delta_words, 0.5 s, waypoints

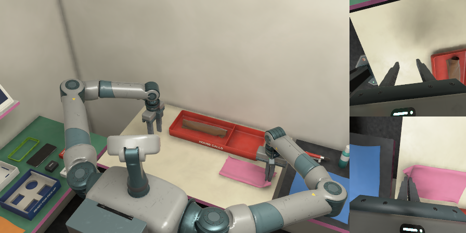R 371 1309 1088, 1 100 0, -90 1 43, 3. L -146 1227 1319, 0 100 0, 48 0 88, 60. Base. Camera 1329, -3 65 76, 100 4 0

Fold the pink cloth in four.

R left 79 up 68 away 38 tipnear 7 tipright 14 close 3 L right 0 B500500500
